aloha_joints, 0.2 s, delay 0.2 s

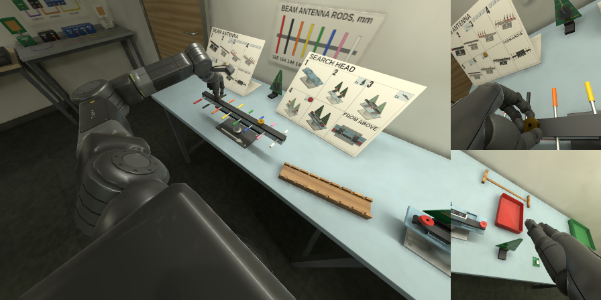R joints 82 100 -41 121 -96 101 -141, 296 -479 323, -8 -7 -99, 92 -39 -5, 30, tips 56 104 75, 27 143 97, 4 153 102, -18 144 97, -40 123 85. L joints 49 82 -41 100 60 -70 44, 469 521 147, 0 0 -100, -90 -44 0, 13, tips 24 -34 123, 24 -65 126, 3 -58 124, -10 -41 57, -21 -41 52. Torso joints 296. Base. Head 45 50. Camera 61 55 540, 42 45 -79, 70 -71 -3
[0.857, 1.427, -0.713, 1.739, 1.051, -1.216, 0.771, 0.13, 0.024, -0.034, 0.123, 0.024, -0.065, 0.126, 0.003, -0.058, 0.124, -0.010, -0.041, 0.057, -0.021, -0.041, 0.052, 1.432, 1.740, -0.714, 2.119, -1.668, 1.762, -2.454, 0.31, 0.056, 0.104, 0.075, 0.027, 0.143, 0.097, 0.004, 0.153, 0.102, -0.018, 0.144, 0.097, -0.040, 0.123, 0.085, 0.296, 0.000, 0.000, 0.000, 0.780, 0.880]

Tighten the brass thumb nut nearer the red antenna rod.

[0.847, 1.440, -0.709, 1.717, 1.118, -1.155, 0.643, 0.00, 0.014, -0.072, 0.103, 0.020, -0.041, 0.116, 0.005, -0.045, 0.117, -0.010, -0.043, 0.056, -0.021, -0.042, 0.051, 1.431, 1.738, -0.715, 2.117, -1.670, 1.762, -2.454, 0.31, 0.056, 0.104, 0.074, 0.027, 0.143, 0.097, 0.004, 0.153, 0.102, -0.018, 0.144, 0.097, -0.040, 0.123, 0.085, 0.296, 0.000, 0.000, 0.000, 0.780, 0.880]
